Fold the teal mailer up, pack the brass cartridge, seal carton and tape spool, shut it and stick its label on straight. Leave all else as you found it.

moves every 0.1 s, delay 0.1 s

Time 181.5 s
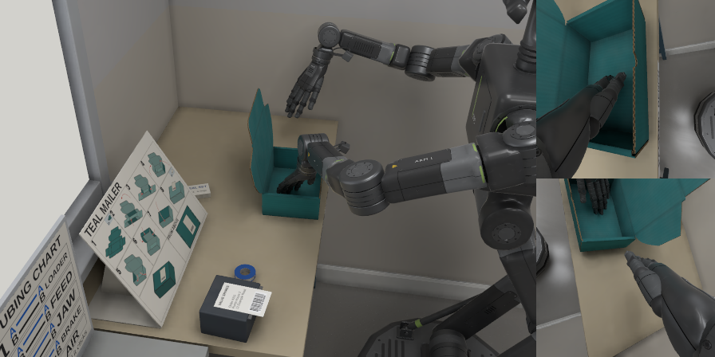C536 R542732675525595518423531445028t555604575i526641600m504653602r482645597l461620589e619695671 L530764583513594468538466414029t555396574i526357597m504347602r483356597l460377585e551690504

L502513491
hold
Lm498521518
L502513491
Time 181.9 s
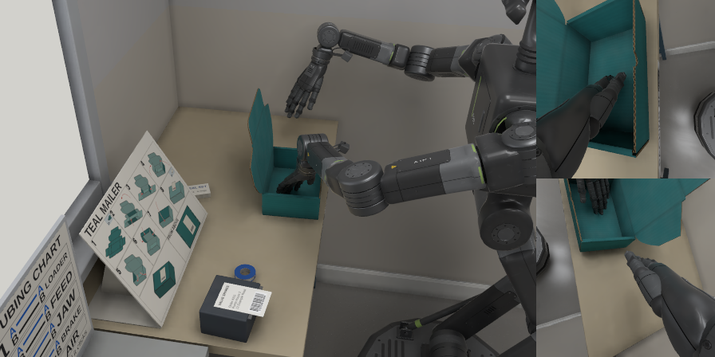C536 R541732674525595518423531445028t555604575i526641600m504653602r482645597l461620589e619695671 L529764583513594468538466414029t555396574i526357597m505347602r483356597l460377585e551690504

hold
hold
R482502511502499497500
R465503520504497494500 Lm498521517
R458502514
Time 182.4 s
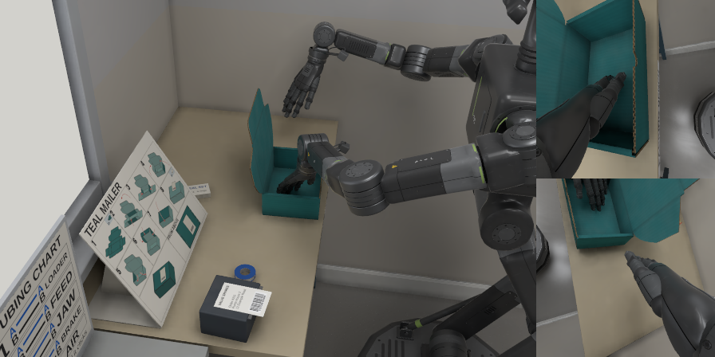C536 R537733678528594520424534444028t555604575i526641600m504653602r482645597l461620589e616694670 L530764583513594468538465414029t555396574i526357597m504347602r483356597l460377585e551690504

R459500504502499499500
R460499498 Lm498520517
R464499494
R478499484501499500500
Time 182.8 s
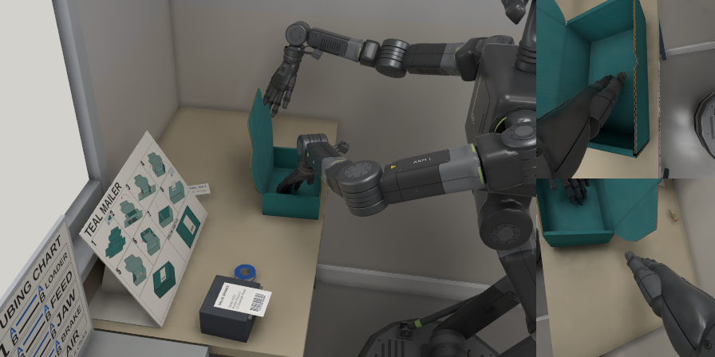C536 R520733680530593522426537444028t555604575i526641600m504653602r482645597l461620589e594686659 L529764583513594468538466414028t555396574i526357597m505347603r483356597l460377585e551690504

R492499475501498500500 Lm497520517
R509500477501500501500
R522500483500502501500
R527499486500503500500
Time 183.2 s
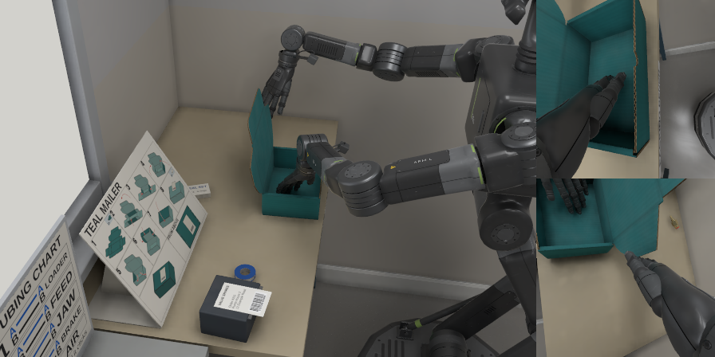C536 R519733671530593523426538444028t555604575i526641601m504653602r482645597l461620589e592687657 L529764583513594468538466414029t555396574i526357597m505347602r483356597l460377585e551690504

R526499484500503499500 Lm497519517
R524500481499502499500i504504495
R523501478499502499500i505505493
R522501475499503499500i505505492
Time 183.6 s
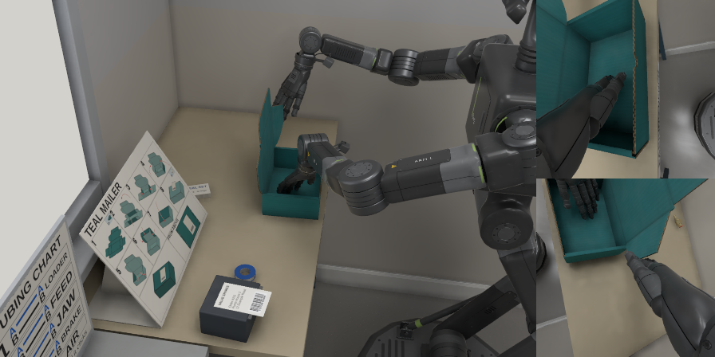C536 R531732666530593521423537448028t555604575i522639602m504653602r482645597l461620589e605695663 L530764583513594468538466414029t555396574i526357597m504347603r483356597l460377585e551690504

R520500474500504499500i506505492
R515500471500506499500i506505492 Lm498519516
R509500468500509499500i507504493
R502500467499511499500i506503493 Lm498518516
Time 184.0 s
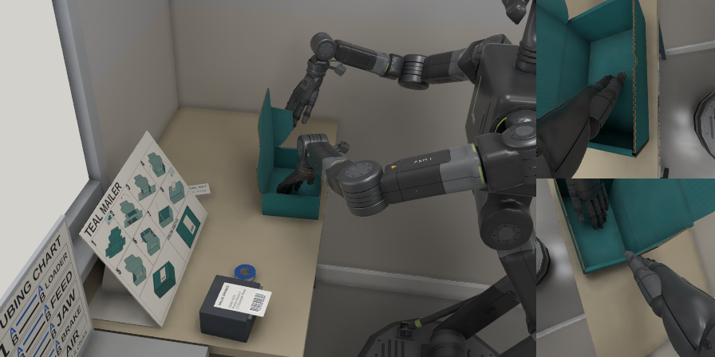C536 R538733654532593519419537455029t555604575i525643598m504653602r482645597l461620589e614700665 L530764583513594468538466414029t555396574i526357597m504347602r483356597l460377585e551690504

R497500468499512500500i506502493
R494500470500512500500
R492500473500512499500i503502495e490504491
R489499477500512500500
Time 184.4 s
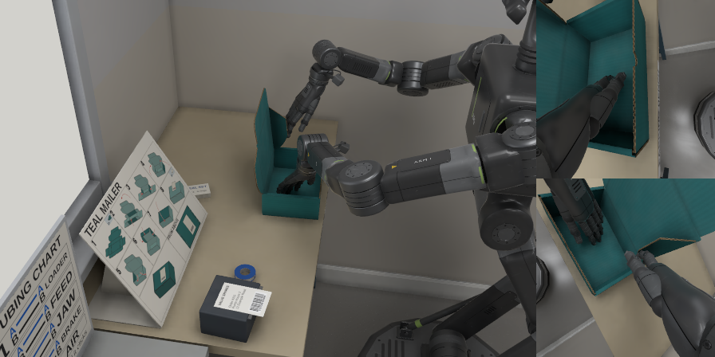C536 R538733641536593512412537471030t555604575i530644593m504653602r482645597l461620589e612704662 L530764583513594468538465414029t555396574i526357597m504347602r483356597l460377585e551690504

R488499481500511500500i501502498
R487499485500509500500i500502499
R487500488500507500500i499501500
R486500491500506500500
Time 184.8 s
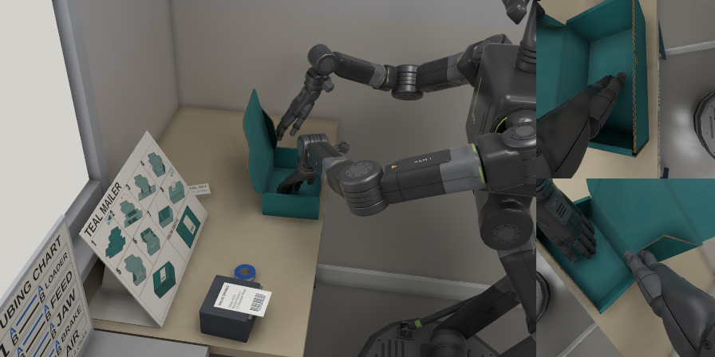C536 R533733634537593506408538486030t555604575i530645592m504653602r482645597l461620589e607705658 L530764583513594468538465414029t555396574i526357597m504346602r483356597l460377585e551690504

R486500495500504500500i498499503
R486500497500503500500i498498504
R487500499500502500500i498498504m501503497 Lm498519517
R491500499i499498504m500504496
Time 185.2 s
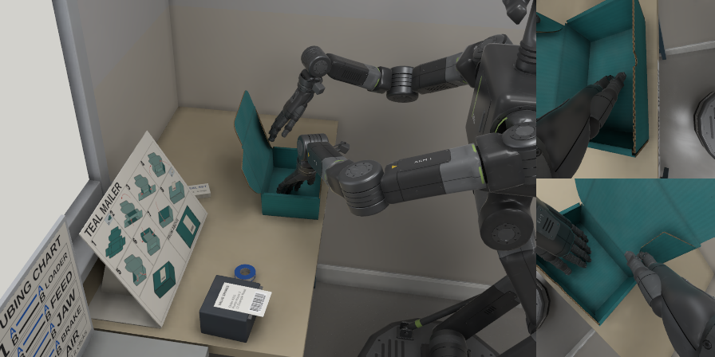C536 R528733631538593504408538491029t555604575i528644595m505651605r482645597l461620588e602705654 L530764583513594468538465414029t555396574i526357597m504346602r483356597l460377585e551690504

Ri499499502
R498500500i500500501m499505494
hold
R500499500m499505493
R508499501500499501500m499504495
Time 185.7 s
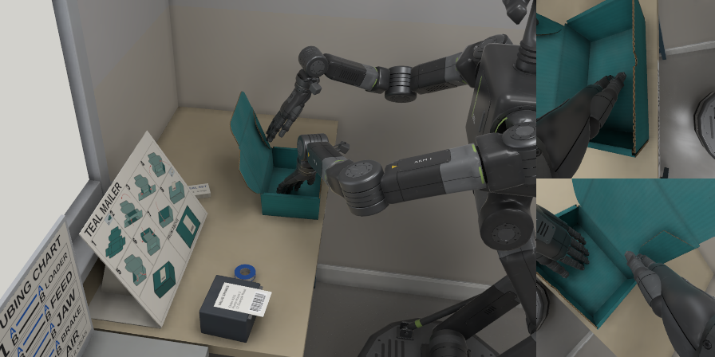C536 R527733632538593504408538492029t555604575i527644597m505651605r482645597l460621588e601704653 L530764583513594468538465414029t555396574i526357597m504346602r483356597l460377585e551690504

R518500504500498502500i500500499m499505493
R523500506500498502500
R525500507499497502500i500500499
R525500510499495502500m500503496
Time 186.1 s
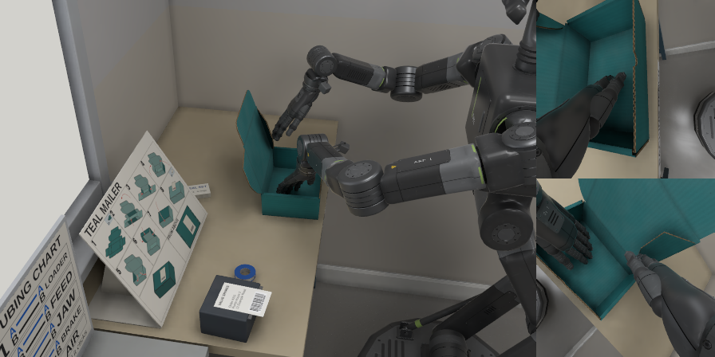C536 R533733633535594504407535490030t555604575i527643597m504655600r482645597l460621588e607706657 L529764583513594468538465414029t555396574i526357597m505347602r483356597l460377585e551690504

R524500514500493502500m501501499
R525501517500491502500m501499502
R528501519499490501500i500500501m501498504
R533500521499489500500m501497504
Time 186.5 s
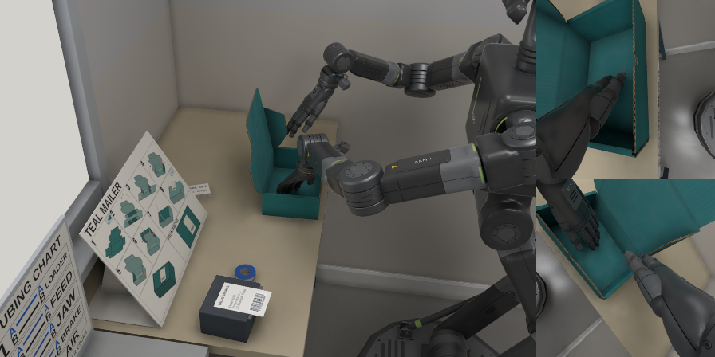C536 R545733640530595508408531478031t555604575i527644596m504656598r482645597l460621588e624705666 L530764583513594468538465414029t555396574i526357597m504347602r483356597l460377585e551690504

R533499521500490500500
R521499513500493500500
hold
hold
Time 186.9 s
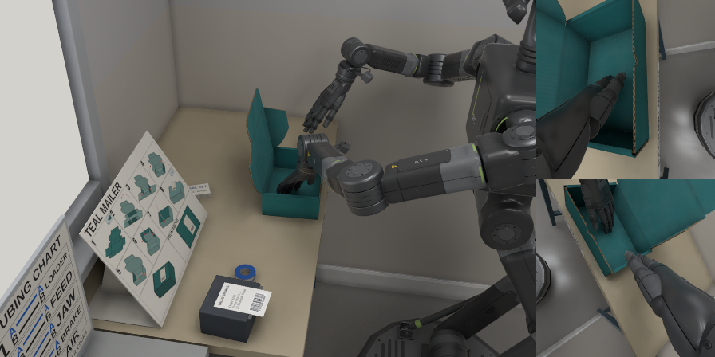C536 R557733647528595511410530467030t555604575i527643597m505653602r482645597l460621588e634701672 L530764583513594468538465414029t555396574i526357597m504347602r483356597l460377585e551690504

hold
hold
hold
R500501500
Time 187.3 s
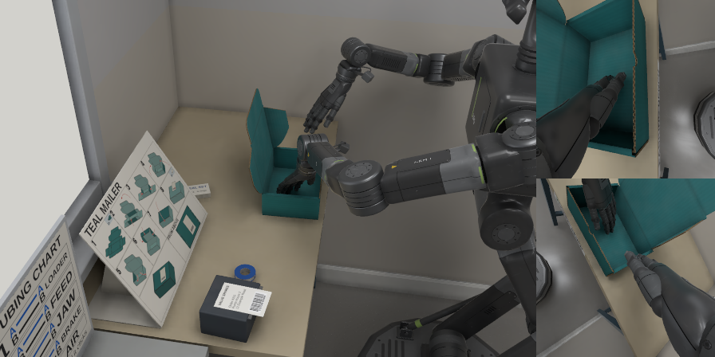C536 R556733647529595511411531467030t555604575i527643597m505653602r482645597l460621588e634701672 L530764583513594468538465414029t555396574i526357597m504346602r483356597l460377585e551690504

hold
hold
hold
R495502498501493499500
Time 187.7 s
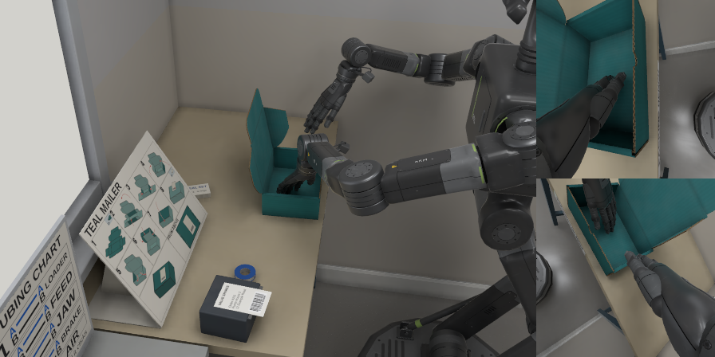C536 R557733647529595511411531467030t555604575i527643597m505653602r482645597l460621588e635701672 L530764583513594468538465414029t555396574i526357597m504346602r483356597l460377585e551690504

R492504497501486498500
R490504496501483498500
R490504496501483498500
R489504495501483498500
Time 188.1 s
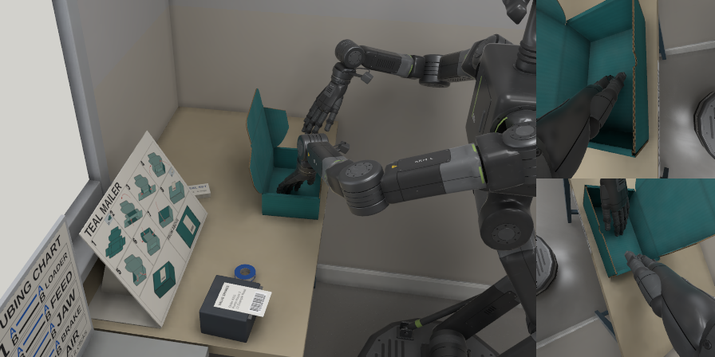C536 R554735646528594518420533451030t555604575i527643597m505653602r482645597l460621588e630701671 L530764583513594468538465414029t555396574i526357597m504347602r483356597l460377585e551690504

R488505495501483498500
R487506493501483498500 Lm498520517
R485508491502484498500
R481516485503487498500
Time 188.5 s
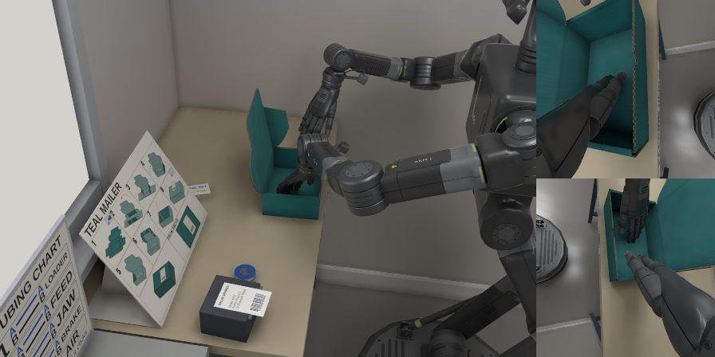C536 R549737644526593526436537433030t555604575i527643597m505653602r482645597l460621588e623702668 L530764583513594468538465414029t555396574i526357597m504347602r483356597l460377585e551690504

R478525479503490498500
R477530476503494498500 Lm499519517
R478532476503497498500
R483530480
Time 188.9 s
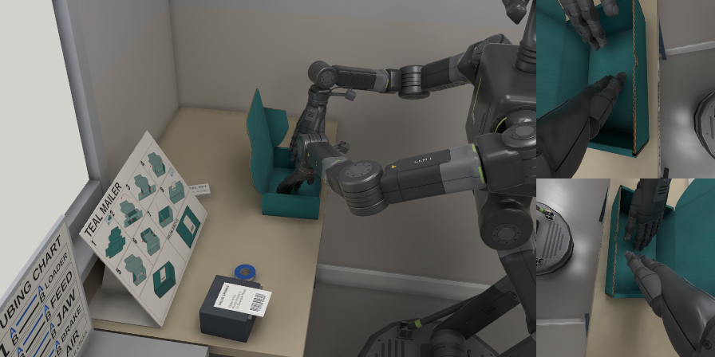C536 R540748636525591533446542427030t555604575i527643597m505653602r482645597l460621588e612706660 L529764583513594468538466414029t555396574i526357597m505347602r483356597l460377585e551690504

R488527486502499500500
R494523493
R498518498
R502515502 Lm497519517
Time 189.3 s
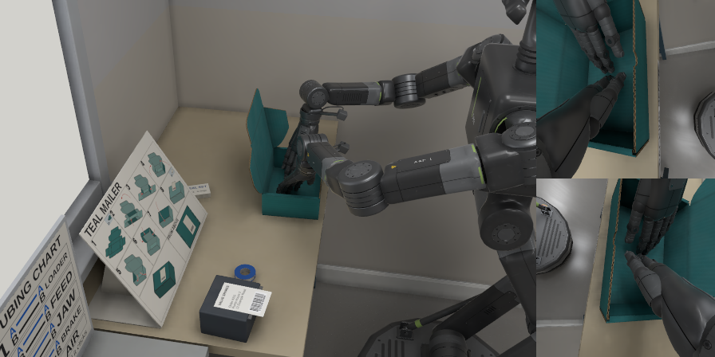C536 R536759631526590536447544427030t555604575i527643597m505653602r482645597l460621588e607710653 L529764583513594468538465414029t555396574i526357597m505347602r483356597l460377585e551690504

R503513504
R504513506
R505516506 L501511493
R506519506502500497500m499497504 L499504497m498520517
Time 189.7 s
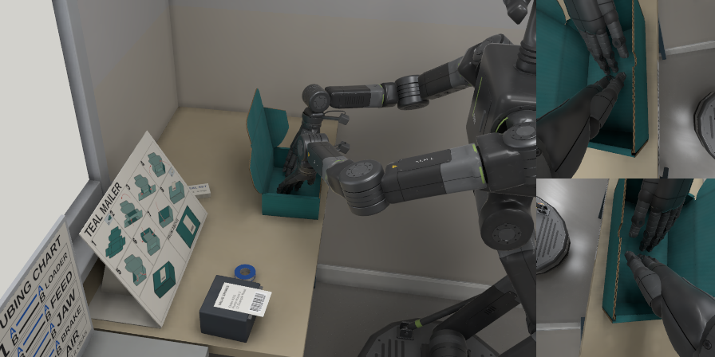C536 R537763633523591534446541426032t555604575i527643597m506658596r482645597l460621588e609711654 L530764583513594468538465414029t555396574i526357597m504346602r483356597l460377585e551690505

R506520506m498496506 L496495503m499520517
R505518504i500501499m498493510 L493488507
Rm497492511l500502497 L493484509493499496500
Ri499499501m496490514 L493480511m500505504
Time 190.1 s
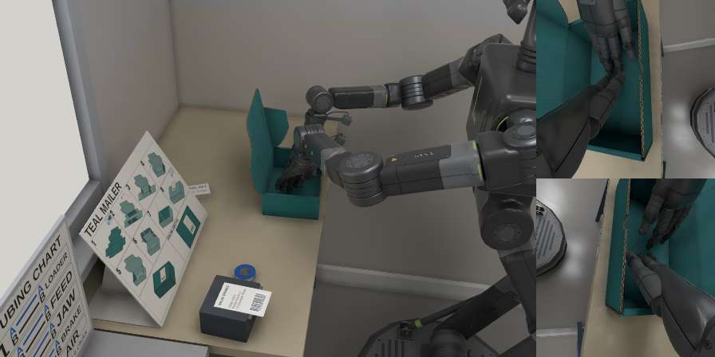C536 R537766635520593530445536425035t555604575i527646594m507662589r483647595l460621588e613712655 L528760585516591463538459417021t555396574i526357597m503363616r483356597l460377585e552688510

Rm496489515 L494477509m501488491
Ri499498502m495487517r499497503 L500476490500498500500m502483486
Ri499498502m495486517 L508475469502496501500m501486487e486487454
Ri499499501m495485518r499497504 L512474456503495501500e486486442
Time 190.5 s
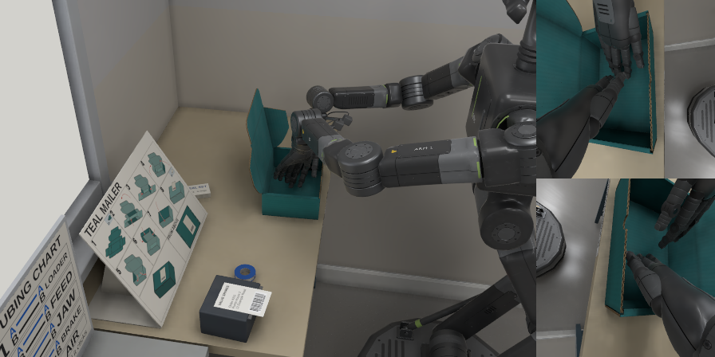C536 R537766635519594529445535424034t555604575i527644596m506661592r482646596l461621588e614712655 L528750585518590461539457419027t555396574i526357597m504351607r483356597l460377585e551684512

Ri499498501m495484519r500497503 L511474455503495501500m500497497e492487443
Ri500500499m495484518 L505477456503494501500e496487449
Ri500500498m496483519 L496481457502494500500
Ri501501497m496482519r501498502 L485487458501495499500
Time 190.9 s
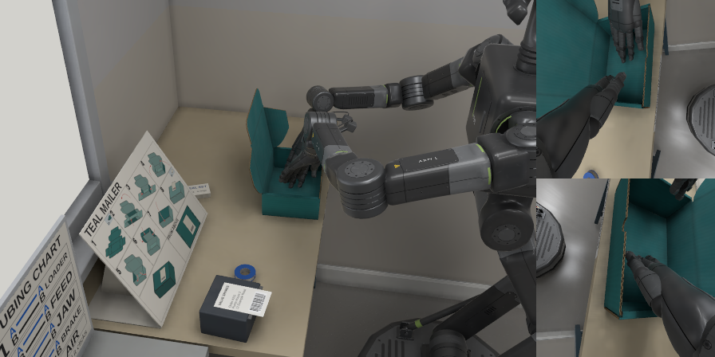C536 R537766634518594529445534424032t555604575i526642599m505659595r482644598l461621588e614712655 L532740566518593467547463420029t555396574i526357597m504346602r483356597l460377585e546678488

Ri501501496m496481520r501499501 L476491460500496499500
Ri501502495m496480521 L472494459499495499500
Ri501503494m495479521r500500501 L471494460499495499500
Ri500500499m495478522 L471494461500495500500
